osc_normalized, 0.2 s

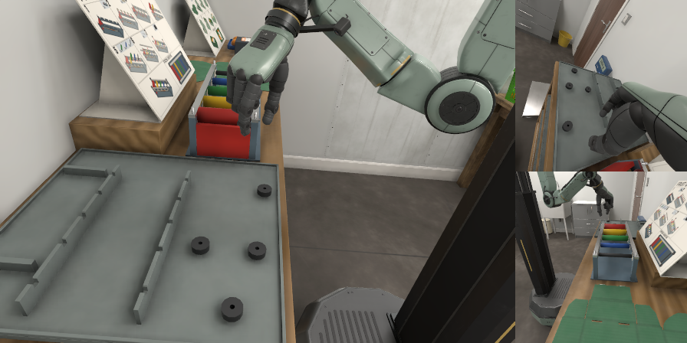R 466 -38 1014, 2 -1 -100, 62 78 1, 28, tips 19 25 149, 20 91 150, 8 53 90, -13 48 79. Base. Camera 485 516 1268, -4 -83 -55, -100 0 8

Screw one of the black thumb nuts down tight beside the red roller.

[-0.084, 0.155, -0.199, -0.004, 0.016, 0.157, 0.56, 0.000, 0.000, 0.000, 0.000, -0.014, -0.003, 0.000, 0.000, 0.000, 0.000, 0.000, 0.000, 0.000, 0.000, 0.000]
